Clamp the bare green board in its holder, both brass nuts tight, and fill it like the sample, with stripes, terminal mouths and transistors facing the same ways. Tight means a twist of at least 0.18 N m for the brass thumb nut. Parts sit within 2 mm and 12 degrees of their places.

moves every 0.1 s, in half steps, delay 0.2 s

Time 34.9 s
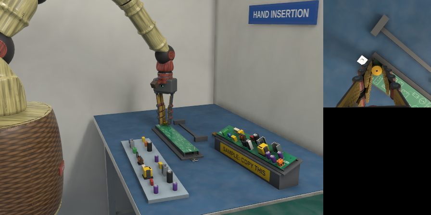C514 R505605599500600500580499440023e446463548

R494494501502616499500
R494494501500614500500
R495494502500614500500
R496494502500616500500
R496494502500616500500
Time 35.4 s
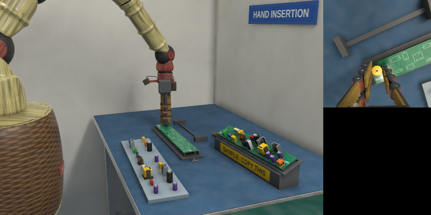C514 R505605598500600500484500401023e446463548

R496494502500616500500
R496494502502616499500
R496494502502616499500
R496494502499616498500
R496494502499616498500
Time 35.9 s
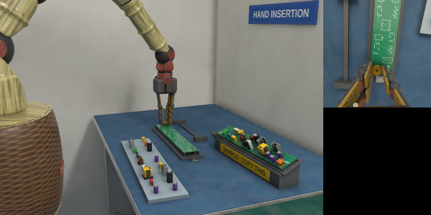C514 R504605598500600500405500468023e446463548

R498494501501608497510
R498494501502568499500
hold
hold
hold
